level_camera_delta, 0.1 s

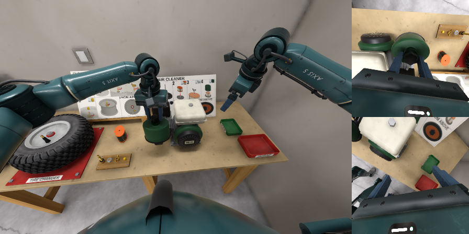R 216 259 399, -9 94 32, 58 -21 79, 110. L -88 330 366, -1 100 1, -100 -1 8, 39. Base. Head -5 42. Camera 591, 0 67 74, 100 0 0

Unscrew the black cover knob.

R500500500 L499500500500562500500 B500500500
